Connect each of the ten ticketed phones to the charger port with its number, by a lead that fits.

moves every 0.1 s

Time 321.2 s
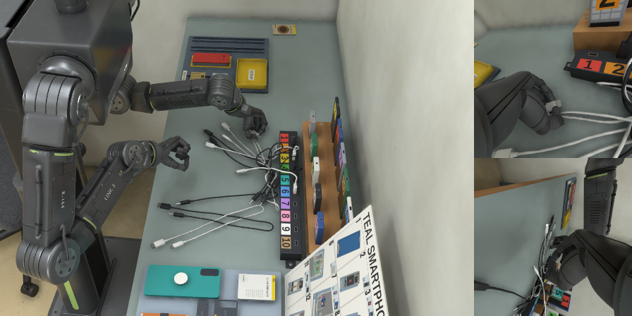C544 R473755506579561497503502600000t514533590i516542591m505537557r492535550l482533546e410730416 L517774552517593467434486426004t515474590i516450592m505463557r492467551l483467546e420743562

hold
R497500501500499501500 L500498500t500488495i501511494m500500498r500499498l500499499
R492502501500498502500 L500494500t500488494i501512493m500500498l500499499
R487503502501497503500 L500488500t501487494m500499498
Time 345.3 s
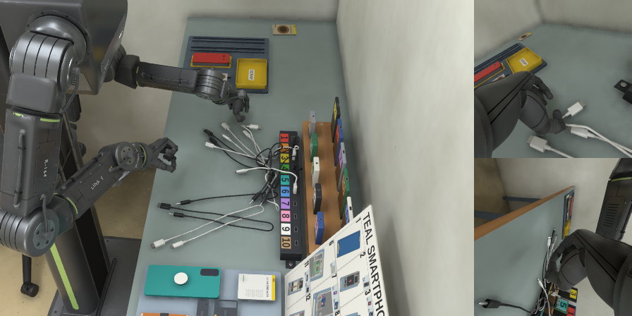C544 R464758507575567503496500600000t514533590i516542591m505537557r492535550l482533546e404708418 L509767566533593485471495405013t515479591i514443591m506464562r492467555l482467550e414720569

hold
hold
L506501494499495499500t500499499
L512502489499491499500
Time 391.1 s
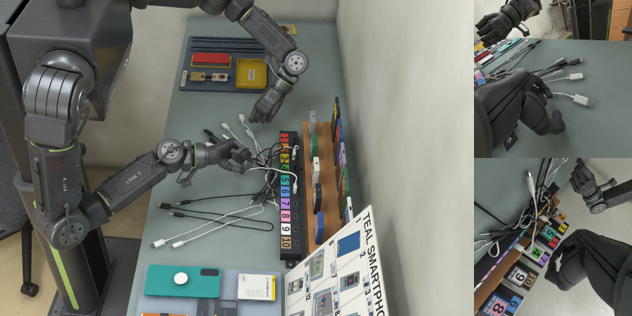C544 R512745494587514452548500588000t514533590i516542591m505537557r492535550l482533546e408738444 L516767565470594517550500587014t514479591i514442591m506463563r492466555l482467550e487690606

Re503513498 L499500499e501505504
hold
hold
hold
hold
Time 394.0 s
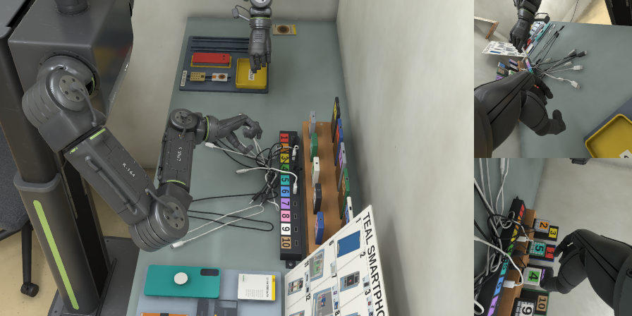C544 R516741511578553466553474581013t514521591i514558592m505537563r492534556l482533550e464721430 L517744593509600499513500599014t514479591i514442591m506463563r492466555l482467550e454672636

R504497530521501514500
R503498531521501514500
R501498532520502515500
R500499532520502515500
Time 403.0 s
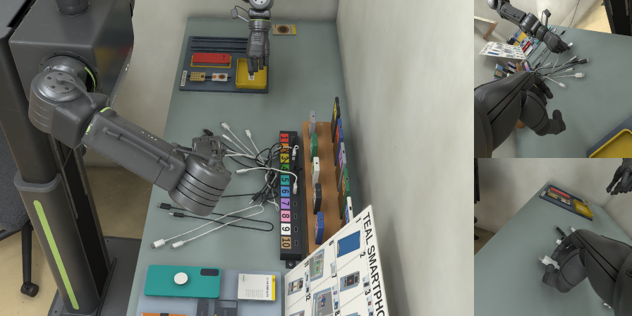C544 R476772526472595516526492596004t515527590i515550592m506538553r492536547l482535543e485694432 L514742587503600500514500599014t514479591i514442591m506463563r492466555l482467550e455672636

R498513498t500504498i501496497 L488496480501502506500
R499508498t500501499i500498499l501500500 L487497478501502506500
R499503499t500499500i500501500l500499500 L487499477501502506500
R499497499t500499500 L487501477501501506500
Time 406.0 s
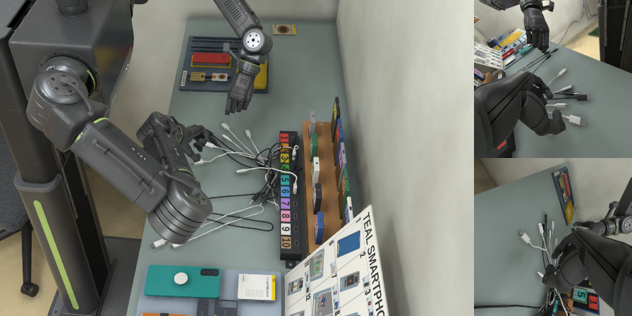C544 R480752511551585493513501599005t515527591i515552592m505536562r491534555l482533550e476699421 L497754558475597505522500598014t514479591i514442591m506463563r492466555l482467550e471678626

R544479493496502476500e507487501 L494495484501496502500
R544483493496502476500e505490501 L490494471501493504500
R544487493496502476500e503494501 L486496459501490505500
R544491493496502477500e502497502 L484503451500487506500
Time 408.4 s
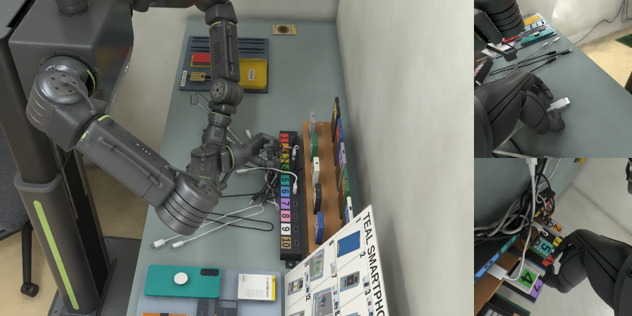C544 R531748505597514479522500598005t515527591i515552592m505536562r491534555l482533550e479701427 L478773525462592498493500600011t514477590i514444591m505463562r492466555l482467550e484692610

L498510500
L499505500
hold
Lm500500499
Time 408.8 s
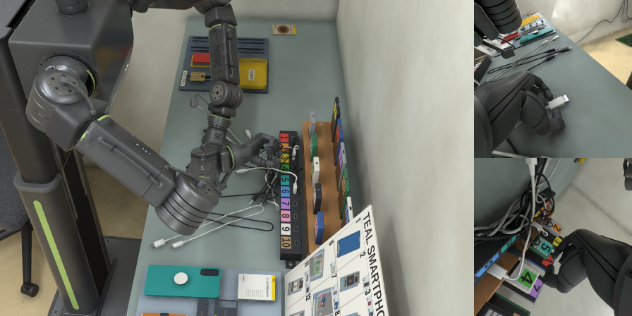C544 R531748505597514479522500598005t515527591i515552592m505536562r491534555l482533550e479701427 L478775525462592497493500600012t514478590i515443591m505463563r492466555l483467550e484693609

Lt500497500i500503500
Lt500495500i500505500
hold
Li501505500
Li500504500
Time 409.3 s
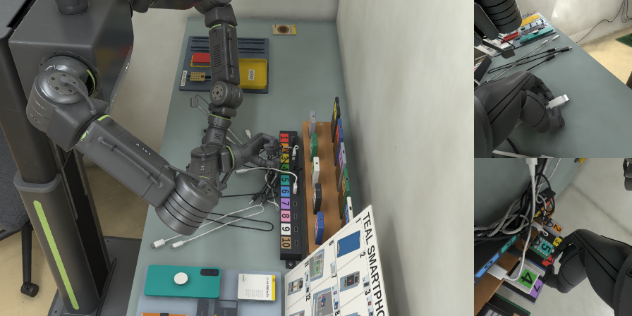C544 R531748505597514479522500598005t515527591i515552592m505536562r491534555l482533550e479701427 L478775525462592497493500600006t515474590i515448591m505463562r492466555l483467550e484693609

Li500504500
Lt499501500i500502500
Lt500498498i501504498m500500498r500499498l500500498
Lt500497498m500500497r500500497
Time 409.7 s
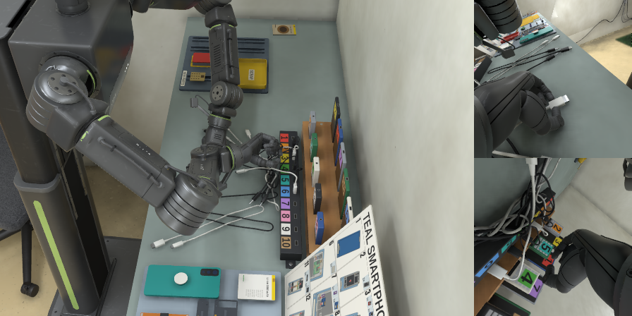C544 R531748505597514479522500598005t515527591i515552592m505536562r491534555l482533550e479701427 L478775525462592497493500600005t515474590i515450591m505463562r492466555l483467549e484693609

Lt500495498i501505498l500500498
Lt500496499m500500497r500500498l500500498
Lr500500498
Lt500496499m500500497r500500498l500500498
Lr500500498
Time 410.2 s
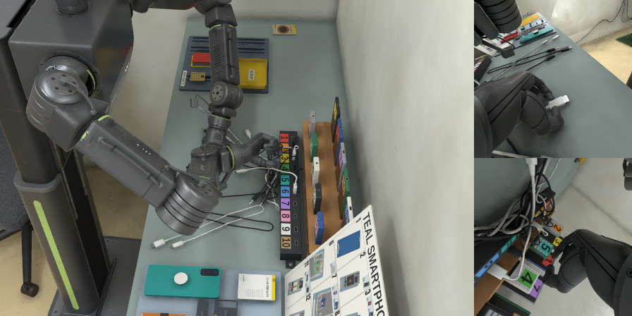C544 R531748505597514479522500598005t515527591i515552592m505536562r491534555l482533550e479701427 L478775525462592497493500600004t515474589i516451591m505463557r492466551l482467546e484693609

hold
L499499500t500493497i501507497m500500498r500499498l500499498
L499495500t501489496i502510495m500500498
L499490500
L499484500500500499500t501492497i501508497m500499498r500499499l500499499e502489504
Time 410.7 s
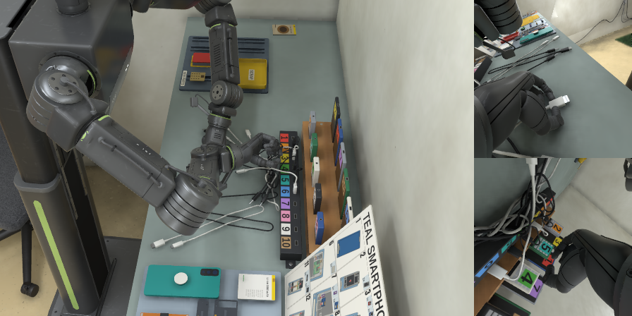C544 R532748505597514479522500598005t515527591i515552592m505536562r491534555l482533550e479701427 L478774525462592498493500600003t515473590i516451591m505463554r492466549l482466544e484693610

L502479501500500496500t500495498i499505498r500499499l500499499e503484505
L506475502500500492500e502479508
L511475504500501487500t501495498r499499499
L515478506500501481500t501494497i501506497
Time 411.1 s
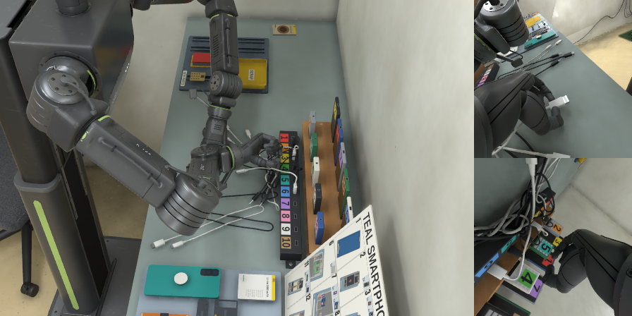C544 R532748505597514479522500598005t515527591i515552592m505536562r491534555l482533550e479701427 L480767526469595498493500600004t515473590i515451592m505462553r492465548l482465543e485687612

L518483508500501477500t501495498i501505498
L520488509500501475500
L521490509500501475500
L521492509500502475500
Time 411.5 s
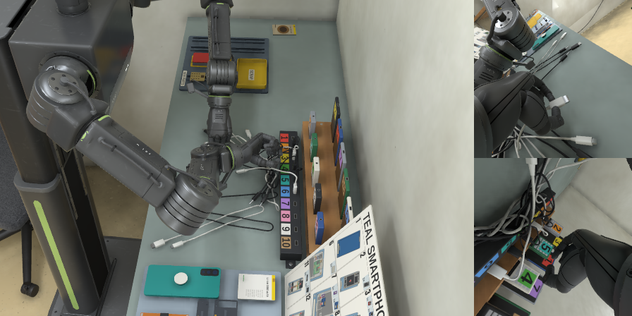C544 R531748505597514479522500598005t515527591i515552592m505536562r491534555l482533550e479701427 L487762529494600498495502600004t515473590i515451592m505462553r491464547l482465543e481684617

L521492509500502474500
L521493510500501474500
L521493510501501474500
L521493510500501474500t501494497i501505497
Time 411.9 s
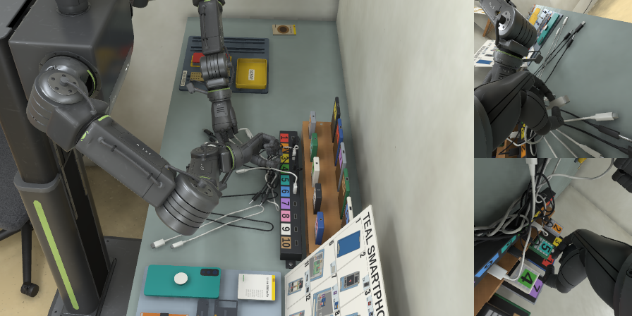C544 R531748505597514479522500598005t515527591i515552592m505536562r491534555l482533550e479701427 L495760532523597498497503600004t515473590i515451592m505462553r491464547l482465543e474686622

L521493509501501474500t501495498
L522494509500501474500
L522494509500501474500
L523494509500502474500t500493497i501506497
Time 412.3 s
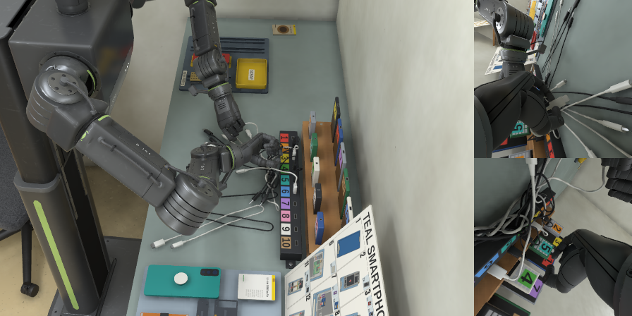C544 R531748505597514479522500598005t515527591i515552592m505536562r491534555l482533550e479701427 L502758535546589498499503600004t515473590i515451591m505462553r491464547l482465543e468689626

L524495510501502474500t500492497i501507497
L526495509501502474500t500491496i501508496
R498499501500501500500 L528496509500501474500t501492497i501507497
R497498503500504500500e498508505 L531497509500501474500t501491496i502508496
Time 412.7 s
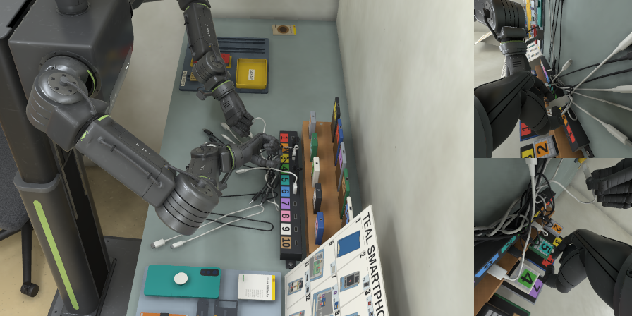C544 R531748505597514478522500598005t515527591i515552592m505536562r491534555l482533550e479701427 L513756539572569498502502600004t515473590i515451592m505462553r491464547l482465543e463693627

R495498506500508500500e495516510 L537498509500501474500t501490495i502509495
R493498510499512500500e492525515 L544499508500501474500t501489495i502511494e494521493
R492499512500514499500e489530520 L549502507500501476500t501488494e499523488
R492500512500515499500e487533523 L551504505501501481500i502512493e503525485
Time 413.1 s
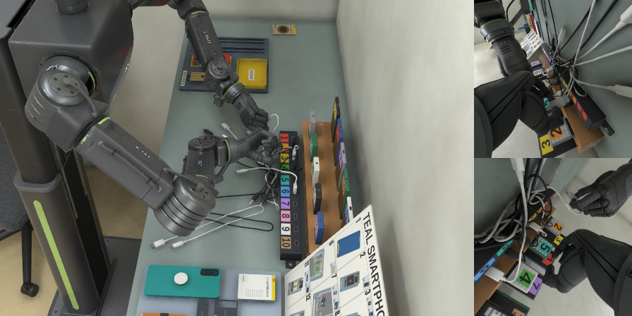C544 R530747507594514468532500595005t515527591i515552592m505536562r491534555l482533550e477708431 L527755542589546497503501600004t515473590i515451592m505462553r491464547l482465543e460699626

R492501511500514499500e486531524 L546506502501501487500t501487494e505523483
R493503510500512500500e487527523 L538506500e507519484
R494502507500509500500e490519518 L527504499e507512487
Le505507492
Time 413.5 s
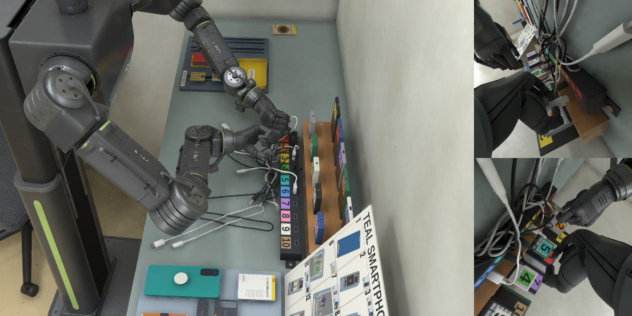C544 R528748511588514455546500589005t515527591i515552592m505536562r491534555l482533550e472717439 L541757543593536496504500600004t515473590i515451592m505462553r491464547l482465543e462706621

L506500499500500499500t501491496i502509496
Lt500494497i501506497
R499500499 L499499499
hold
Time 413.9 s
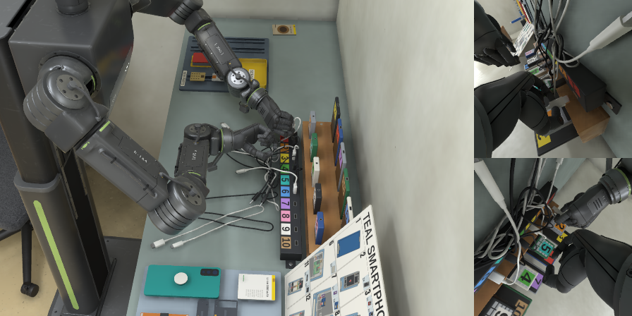C544 R527748511587514453547500588005t515527591i515552592m505536562r491534555l482533550e472718440 L543757543593535496504500600004t515473590i515451592m505462553r491464547l482465543e462707620

hold
hold
hold
L500500499499499499500
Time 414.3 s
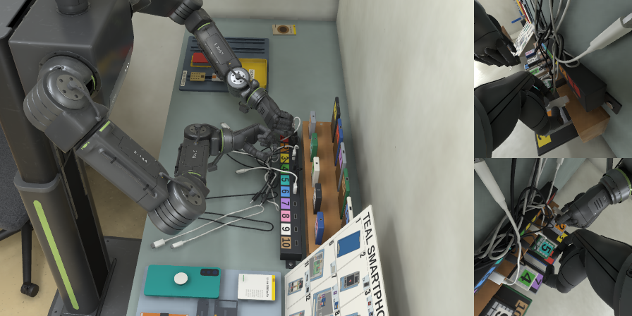C544 R527748511587514453547500588005t515527591i515552592m505536562r491534555l482533550e472718440 L543757543593535496504500600004t514473590i515451592m505462553r491464547l482465543e462707620

L500501498497499499500
L500503498496498499500
L500505499496499499500
L499506499497499499500t501494498i501506498e494511495
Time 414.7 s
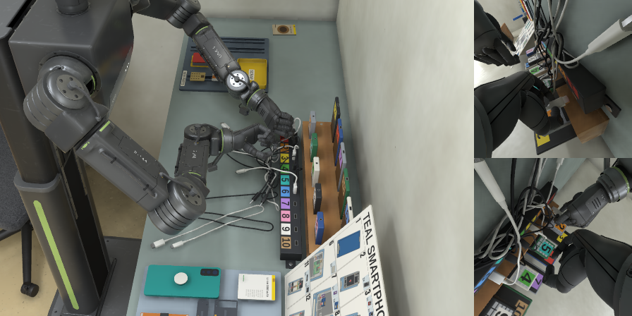C544 R527748511587514453547500588005t515527591i515552592m505536562r491534555l482533550e472718440 L543758542594534496503504600004t514473590i515451592m505462553r491464547l482465543e460710619

L499506499
L499504499
hold
hold
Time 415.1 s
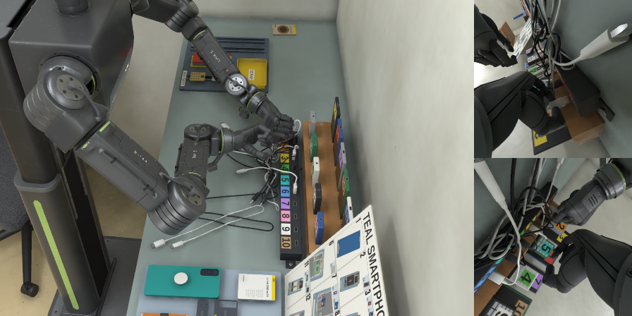C544 R527748511587514453547500588005t515527591i515552592m505536562r491534555l482533550e472718440 L543759542594534496502505600004t515474591i515451592m505462553r491464547l482465543e459712618

hold
L499500500499498500500
L499501500499496500500
L499501500499496500500
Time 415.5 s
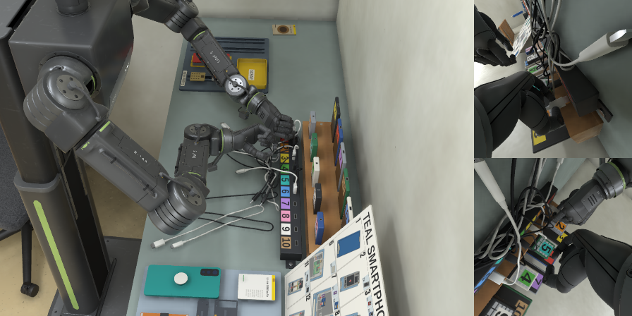C544 R527748511587514453547500588005t515527591i515552592m505536562r491534555l482533550e472718440 L543760543594534498500506600004t515474591i515451592m505462553r491464547l482465543e459712618

L499501499
L499502499
L499502499
L499502499
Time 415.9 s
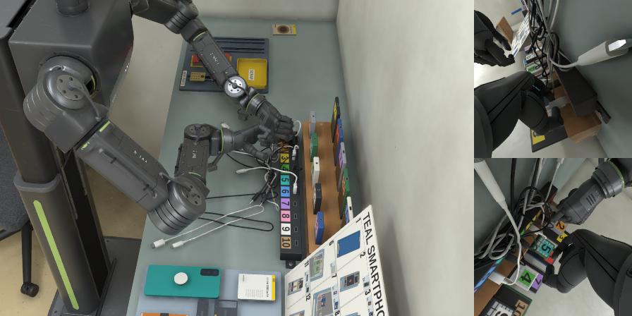C544 R527748511587514453547500588005t515527591i515552592m505536562r491534555l482533550e472718440 L543760542594534499499507600004t514474591i515451592m505462553r491464547l482465543e459713617

L499502499
L499502499t501493497i501507496
Lt501492497
Lt502491496i502508495
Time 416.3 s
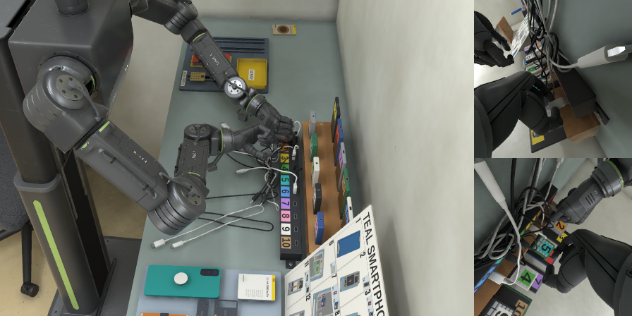C544 R527748511587514453547500588005t515527591i515552592m505536562r491534555l482533550e472718440 L543761542594534499498507600004t514473591i515451592m505462553r491464547l482465543e459713617

L499501500500500500500t502490496i502509495
Lt502489495i502510494
Lt502488495i502511494
hold
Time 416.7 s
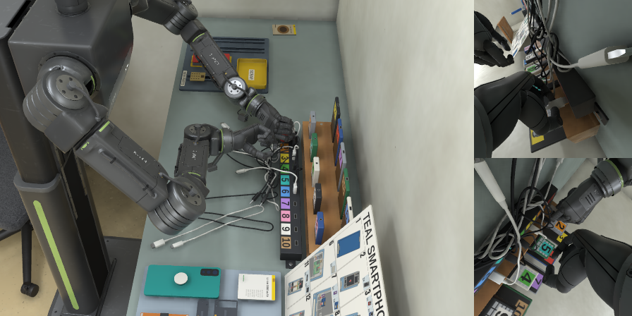C544 R527748511587514453547500588005t515527591i515552592m505536562r491534555l482533550e472718440 L543761542594534499498507600003t513473591i517451592m505462553r491464547l482465543e459713617

hold
L499500500
hold
hold
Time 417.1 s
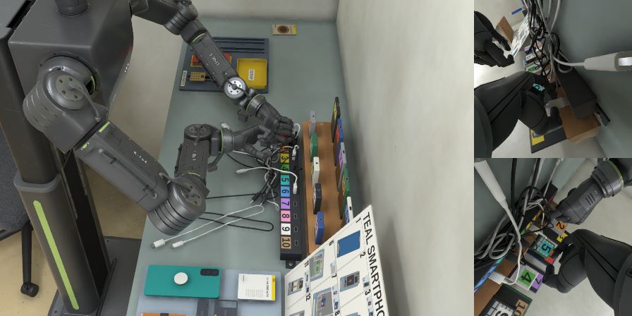C544 R527748511587514453547500588005t515527591i515552592m505536562r491534555l482533550e472718440 L543761542594534499498507600003t513472591i520451593m505462553r491464547l482465543e459713617

hold
hold
hold
hold
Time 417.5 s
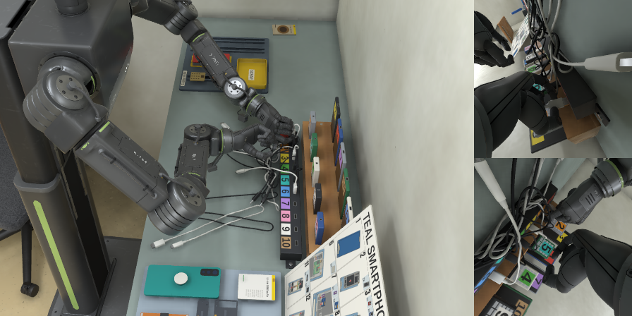C544 R527748511587514453547500588005t515527591i515552592m505536562r491534555l482533550e472718440 L543761542594534499498507600003t512472591i520451593m505462553r491464547l482465543e459713617

hold
hold
hold
hold
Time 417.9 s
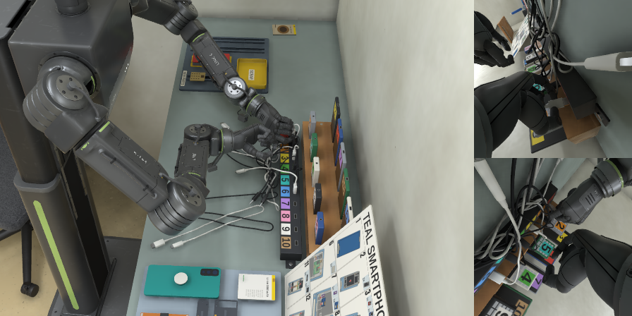C544 R527748511587514453547500588005t515527591i515552592m505536562r491534555l482533550e472718440 L543761542594534499498507600003t512472591i520451593m505462553r491464547l482465543e459713617

hold
hold
hold
hold
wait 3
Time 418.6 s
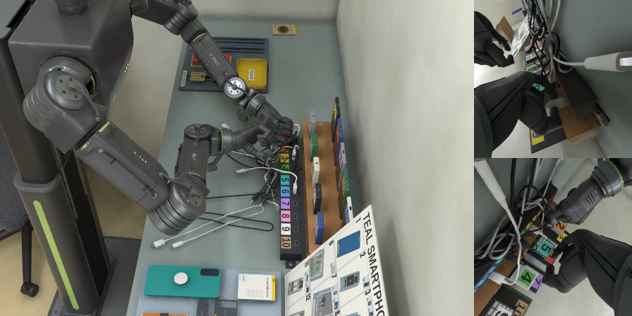C544 R527748511587514453547500588005t515527591i515552592m505536562r491534555l482533550e472718440 L543761542594534499498507600003t512472591i520451593m505462553r491464547l482465543e459713617

hold
hold
hold
L499500500500502500500
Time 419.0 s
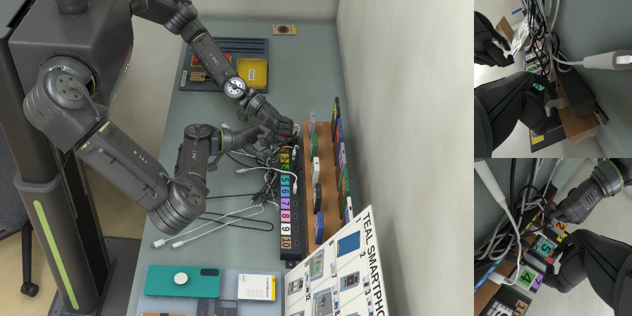C544 R527748511587514453547500588005t515527591i515552592m505536562r491534555l482533550e472718440 L543761542594534499498507600003t512472591i520451592m505462553r491464547l482465543e459713617

L499500501500503500500
L499500501500499500500
L499500501500495500500
L499501500500496500500
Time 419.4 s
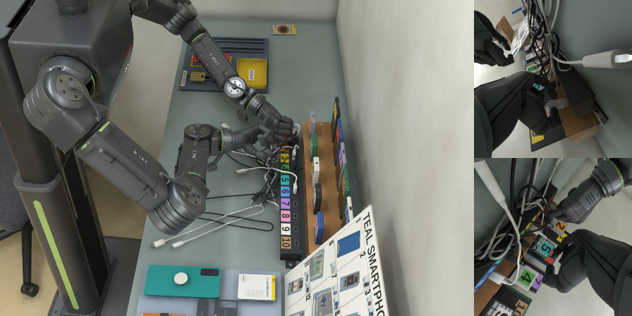C544 R527748511587514453547500588005t515527591i515552592m505536562r491534555l482533550e472718440 L543761543594534500497507600003t511472591i520451592m505462553r491464547l482465543e458714617

L499501500500500500500
hold
hold
hold
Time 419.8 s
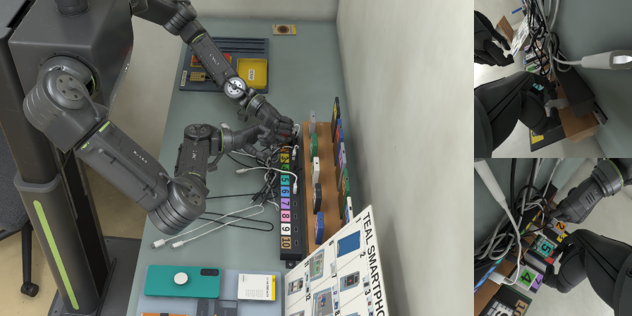C544 R527748511587514453547500588005t515527591i515552592m505536562r491534555l482533550e472718440 L543761543594534499498507600003t511472591i520451592m505462553r491464547l482465543e458714617

hold
hold
hold
hold
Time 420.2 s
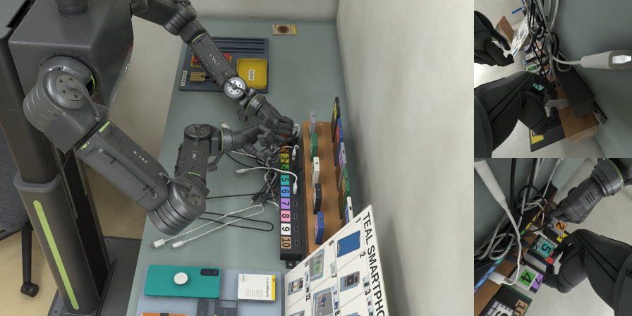C544 R527748511587514453547500588005t515527591i515552592m505536562r491534555l482533550e472718440 L543761543594534499498507600003t511472591i520451592m505462553r491464547l482465543e458714617

hold
hold
hold
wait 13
L499498500
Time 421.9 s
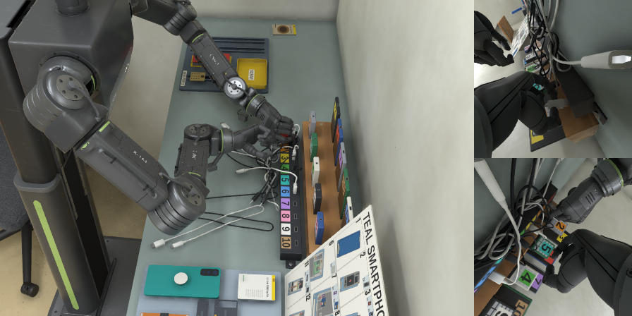C544 R527748511587514453547500588005t515527591i515552592m505536562r491534555l482533550e472718440 L543761543594534499498507600003t511472591i520451592m505462553r491464547l482465543e458714617

L499497500
L499495500
L499495499t504492496i497508496
L499495499t503494497i496506497
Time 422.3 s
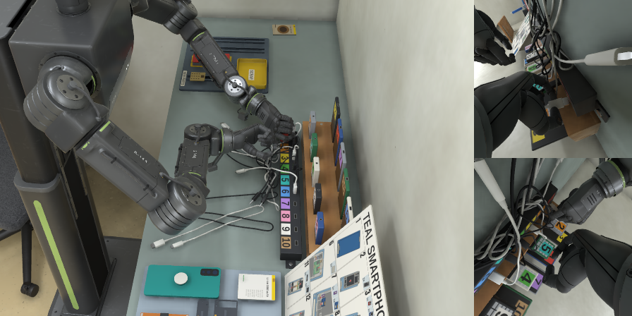C544 R527748511587514453547500588005t515527591i515552592m505536562r491534555l482533550e472718440 L543760543594534499498507600003t512472591i519451592m505462553r491464547l482465543e458713617

Li497506497
hold
hold
hold
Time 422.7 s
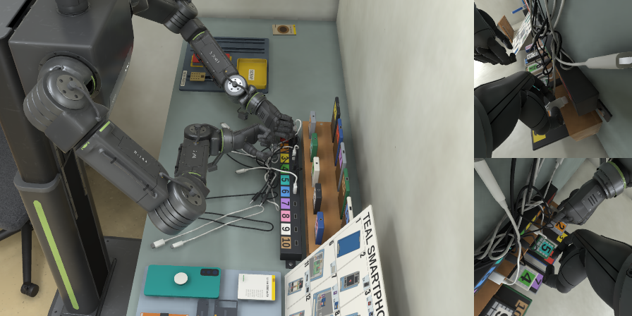C544 R527748511587514453547500588005t515527591i515552592m505536562r491534555l482533550e472718440 L543760543594534499498507600004t514473591i515451592m505462553r491464547l482465543e458713618

L498500499502501500500
L498502498503502500500
L498502498503502500500
L499502498
